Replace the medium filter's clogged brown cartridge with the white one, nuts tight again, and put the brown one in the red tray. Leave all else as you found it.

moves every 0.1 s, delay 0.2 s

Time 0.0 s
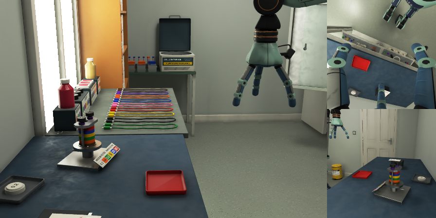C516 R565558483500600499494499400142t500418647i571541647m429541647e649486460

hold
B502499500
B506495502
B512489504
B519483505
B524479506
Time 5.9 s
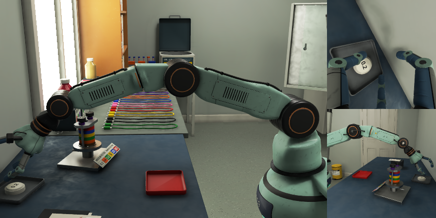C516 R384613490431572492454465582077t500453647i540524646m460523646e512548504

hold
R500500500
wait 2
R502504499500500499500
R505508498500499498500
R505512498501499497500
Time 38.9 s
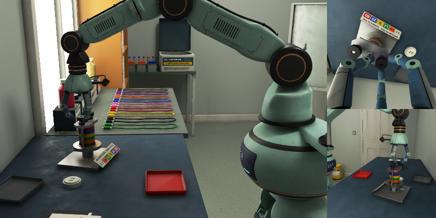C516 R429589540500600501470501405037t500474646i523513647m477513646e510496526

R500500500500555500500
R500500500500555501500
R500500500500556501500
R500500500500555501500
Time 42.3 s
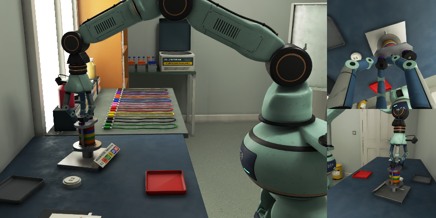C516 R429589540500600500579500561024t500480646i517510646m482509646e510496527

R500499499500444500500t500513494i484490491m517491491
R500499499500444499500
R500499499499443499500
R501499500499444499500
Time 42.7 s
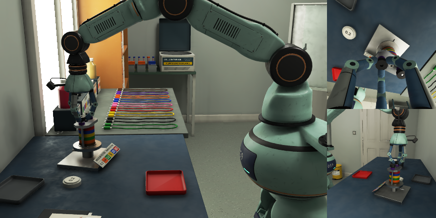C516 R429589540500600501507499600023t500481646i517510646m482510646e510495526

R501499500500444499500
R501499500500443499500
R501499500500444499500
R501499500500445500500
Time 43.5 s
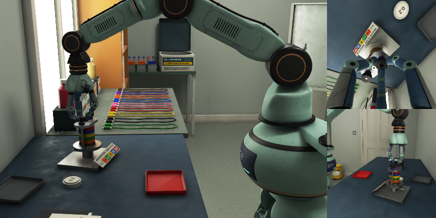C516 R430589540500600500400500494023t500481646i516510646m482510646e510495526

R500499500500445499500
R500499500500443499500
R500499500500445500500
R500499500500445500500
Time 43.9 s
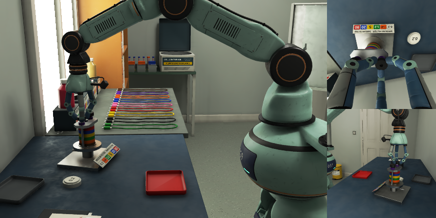C516 R430589540500600500439501421023t500481646i516510646m482509646e510495526

R500499500500443499500
R500499500500443499500
R500499500500445499500i485490492m518492491
R500499500500454500500
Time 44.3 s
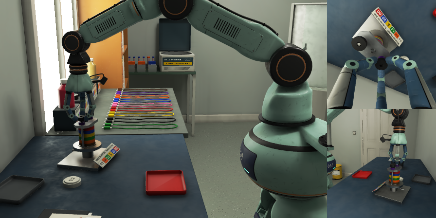C516 R430589540500600500507500400023t500481646i516510646m482509646e510495527

R500499500500467500500
R500499500500481500500t500510495i487492493m515493492
Rt500508497i489493495m513494494
hold
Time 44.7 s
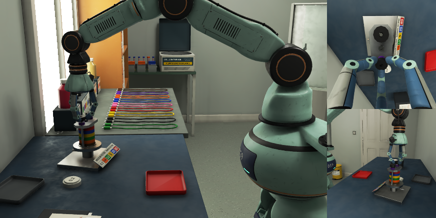C516 R429589541500600501576500435023t500481646i517510646m483510646e510495527

hold
R500499500500501500500t500505498i494496497m507497497
R500499500500502500500t500500499i499500500m501500500
R500500500500503500500t500498500i502501500m498501500
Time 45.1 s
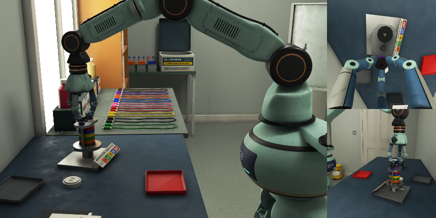C516 R429589540500600501580500440024t500480647i517510647m483510646e510495527

R500500500500505500500t500496500i503502500m496502500
R500500500500513500500t500496500i503502500
R500500500500524500500i502502500
R501500500500538500500i502501500
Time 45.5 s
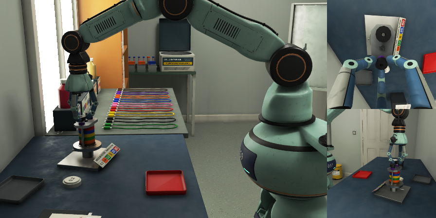C516 R429589541500600501575500434030t500477647i520511647m480511647e510495527

R501500500500549501500t500499500m499501500
R500500499500555501500i501501500
R499500499500557500500t500499500
R499501500500556500500
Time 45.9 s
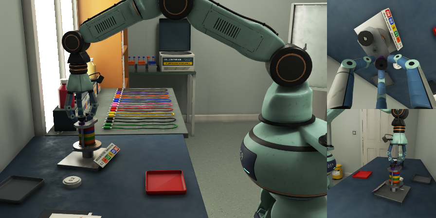C516 R430589540500600500523500403034t500475647i522512647m478513647e510495527

R500501500500555500500
R501500500500556501500
R500500500501557501500
R500500500500555500500
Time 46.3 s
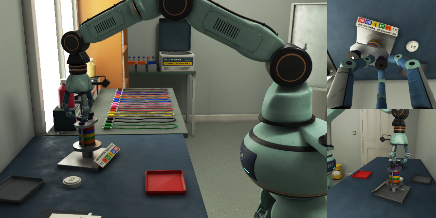C516 R429589540500600500442500419036t500474647i522513647m478513647e510496527

R500500500500556500500
R500500500500556501500
R500500500500556501500
R500500500500556501500
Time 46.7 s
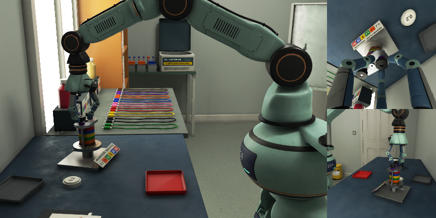C516 R429589540500600501401500489036t500474647i522513647m478513647e510496526

R500500500500555500500
R500499500500557500500
R500500500500556501500
R500500500501556501500
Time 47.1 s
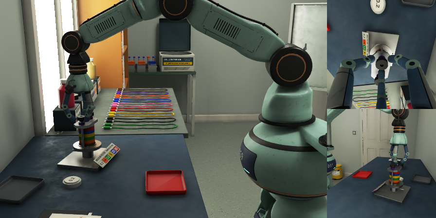C516 R430589540500600500426500568036t500474647i522513647m478513647e510495526

R500500500500555500500
R500500500500555501500
R500500500500555501500
R500500500500557501500
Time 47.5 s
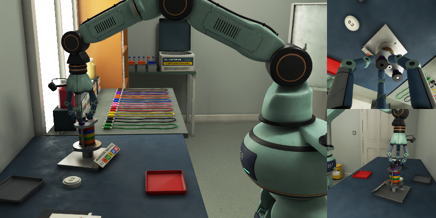C516 R429589540500600500502500600036t500474647i522513647m478513647e510496526

R500500500500557500500
R500500500501555500500
R500500500501552500500
R500500500500533501500
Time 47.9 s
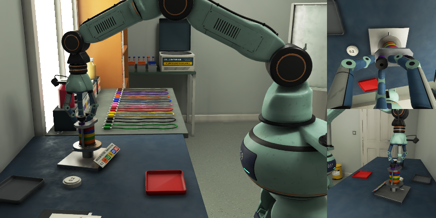C516 R430589540500600500569500572036t500474647i522513647m478513647e510495527

R500500500500512501500
hold
hold
Rt500505500i495497500m504497500
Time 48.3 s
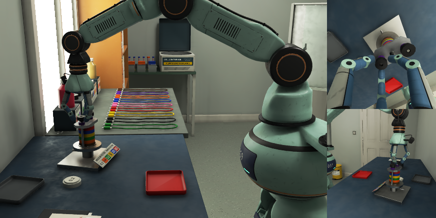C516 R430589540500600501595500530036t500474647i522513647m478513647e510495526

hold
Rt500505500i495497500m504497500
Ri495497500m505498500
Rt500499500i499499499m505498500
Rt500501500i498498499m501500500
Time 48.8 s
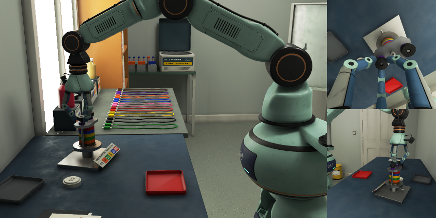C516 R429589540500600501595500531028t500478647i519511647m481511647e510495526

Rt500507497i492495495m507496496
Rt500511496i486492494m511494494
R500500500500496500500i486492494
R500499500500477499500
R500499500500456499500
R500500500500446499500m512495494
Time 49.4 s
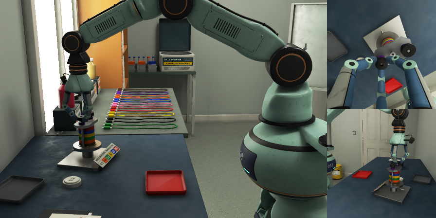C516 R429589540500600501595500531024t500479646i517510647m483509646e510495526

R500500500499444499500t500510495i487490492m514494493
R500499500499443499500t500512495i485489491m515494492
R500499500500444500500t500513494i484488490m517493491
R500499500500444500500
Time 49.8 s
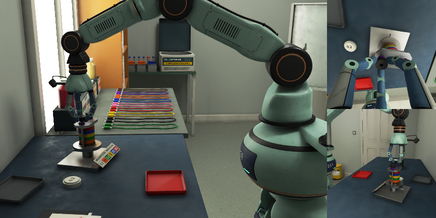C516 R429589540501600501547499588024t500480646i516511647m483508646e510496526

R500499500500444499500
R500499500500444499500
R500499499499443499500
R500499500499443499500
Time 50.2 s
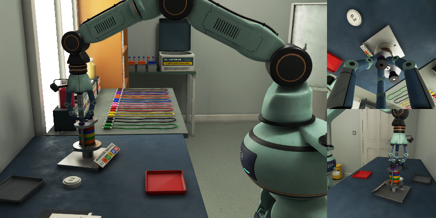C516 R429589540500600501466499594023t500480646i516510647m483508646e510495526

R500499500500443499500
R500499499500444500500
R500499499500445500500
R500499500500444499500i485488491m518495491
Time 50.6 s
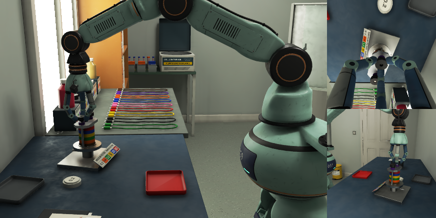C516 R429589540500600501406500535023t500480646i516510647m483508646e510496526

R500499500500443499500
R500499500500443499500
R500499499500443499500
R500499499500444499500
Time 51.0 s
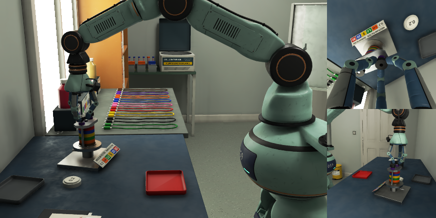C516 R429589540500600500411500454023t500480646i516510647m483508646e510496527

R501499499500444500500
R501499500500445500500
R501499500500444499500
R500498500500444499500
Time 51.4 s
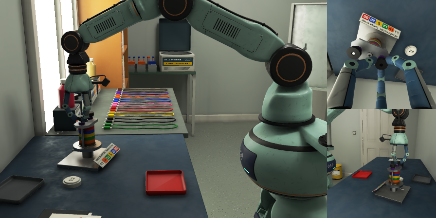C516 R429589540500600501476501403023t500480646i516510647m483509646e510495526

R500498500500446499500
R501498500500455500500
R501498500500466500500
R500499500500482500500
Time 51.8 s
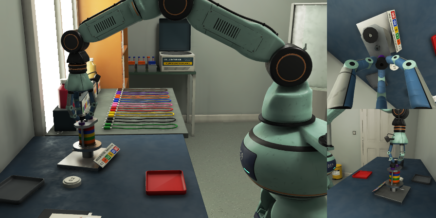C516 R429588540500600501556500417023t500480646i518509647m484509646e510495526

R500500500500494500500
Rt500509497i488491494m510496496
hold
R500499500i487492493
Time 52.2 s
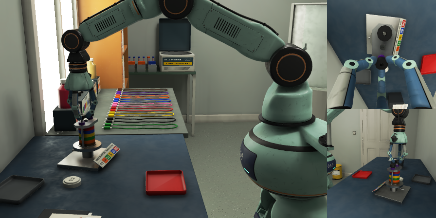C516 R429588540500600501580501440023t500480646i518509647m484510646e510495526

R500493500t500509496
R501486500500502500500
R506481497500513500500
R512481492500526500500
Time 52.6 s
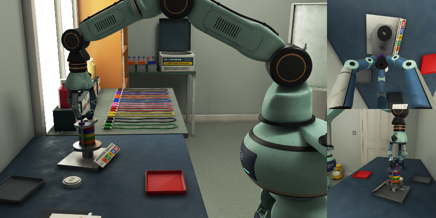C516 R429586540500600501580501439024t500480647i518509647m484510646e511494526

R523490484500536500500t500510496i486491493m511494495
R533503479500543500500t500511495i484490492m513493494
R536514476500548500500t500512494i483489490m514492492
R535523476499550500500t500513494i482489490m515492492
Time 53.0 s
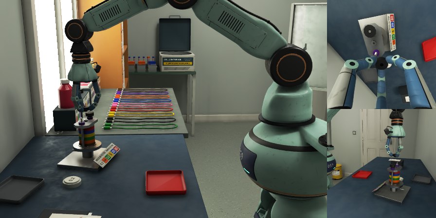C516 R435580536500600501554501416024t500480646i518510647m484510646e516486524

R532531479499551500500
R527536483500550500500
R523540485500550500500
R521543486500551500500
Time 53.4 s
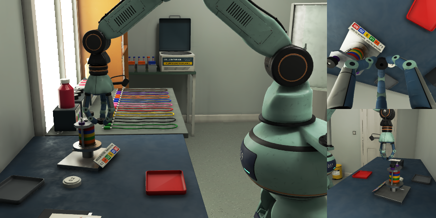C516 R450589526500600500483500401023t500480646i517510647m484509646e522477519

R520542487500550500500
R520543487499550500500
R517541489499547500500
R512538492500542500500
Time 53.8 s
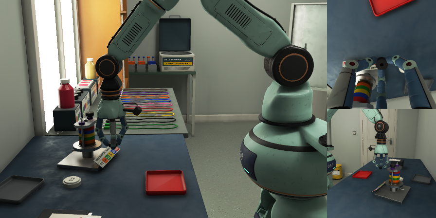C516 R460607520500600501420500440023t500480646i517510647m484509646e519480517

R507531495500533500500
R503523498500524500500
R500514500500513500500
R500508500t500510496i485490492m513495494
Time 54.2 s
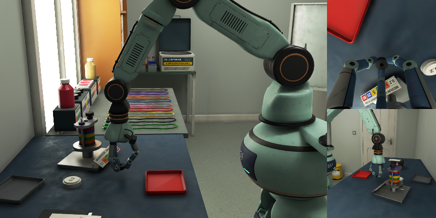C516 R465624516501600500400501499023t500480646i517510647m484509646e513488515

R500503500t500508497i487492494m510496496
R500501500i487492493
hold
hold
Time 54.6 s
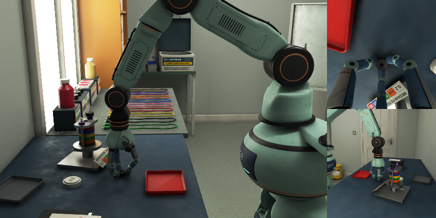C516 R465628516501600500401501510023t500480646i518510647m484509646e511491515

Rt500505498i493496497m505498498
R500499500t500501500i500500501m501500500
R500498500t500498500i502501500m498501500
R500497500t500496500i504502500m497502500
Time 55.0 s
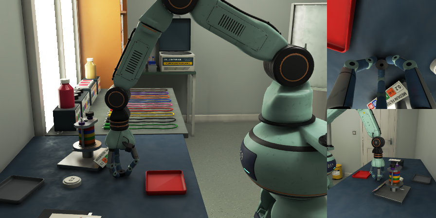C516 R465628516501600500401501510024t500480646i517510647m483509646e511491515

R500492500t500489500i509505499m491505500
R499484501500503500500t500488500i511506499m489506500
R497472504500517500500t500492500i508504499m491505500
R494462507500534500500i504502500
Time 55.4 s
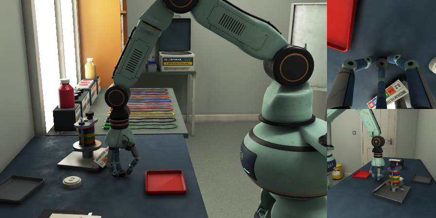C516 R465627516501600500400501510030t500477647i520512647m481511646e512490515

R490457513500546500500
R486456518500552500500
R484456519500554500500i499500500
R483456520501555500500
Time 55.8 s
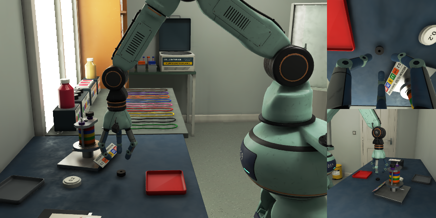C516 R463613518500600500410500544050t500467647i529516647m472516647e519481517

R482458522501555499500
R479461526500555500500
R476468530500555500500
R473474533501555500500
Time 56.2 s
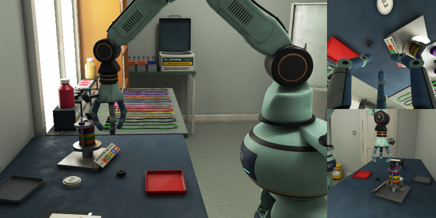C516 R455592528500600500481500598051t500467647i529517647m471517647e524475520

R470482536501554500500
R469489537501553500500
R471496535501550500500
R475502530501544501500
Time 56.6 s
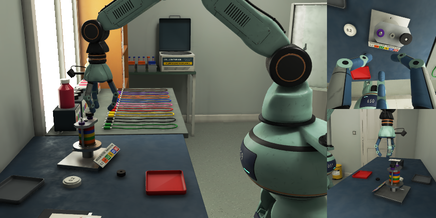C516 R444580543500600500560500580051t500467647i529517647m471517647e521480527

R483509520500533501500
R492513509500520501500
R498511502501509500500
R500506500
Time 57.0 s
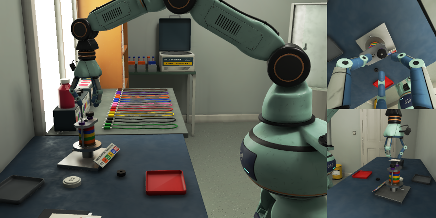C516 R434580556501600499596500527051t500467647i529517647m471517647e514492534

R500503500500500500500
hold
hold
hold
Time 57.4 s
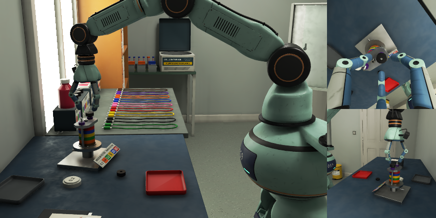C516 R433584557501600500598499519051t500467647i529517647m471517647e513494534

hold
R500503499t500505500i495497500m504498500
R500506500
R500511500500500501500t500505500m504498500
R500514500t500505500i495497500m504498500
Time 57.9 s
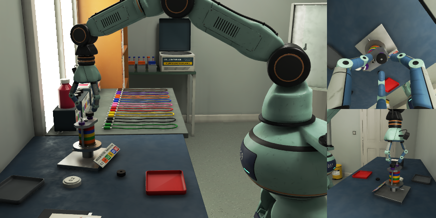C516 R433584557501600500598499519047t500469647i527516647m472516647e513494534

R500512500t500505500i495497500m504498500
R500507500t500505500m504498500
R500503500t500505500i495497500m504497500
Rt500505500i495497500m504497500
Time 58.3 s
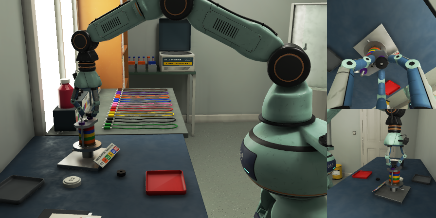C516 R433589557500600500598500519034t500475647i521512647m477513647e512495535

Rt500505500i495497500m504497500
Rt500501500i500500499m504498500
Rm505498500
R500500499501498500500t500506497i491495496m506497497
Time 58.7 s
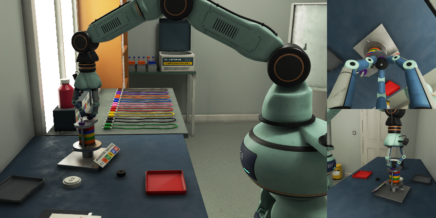C516 R433590557500600500598500519026t500480647i518511648m481511647e512496535

R499500500501489500500t500515493i481488490m515491491
R499500500500478500500t500518491i477486487m519489488
R500500500500473500500t500517492i479485488
R500500499500472500500t500519491i479482486m523490487
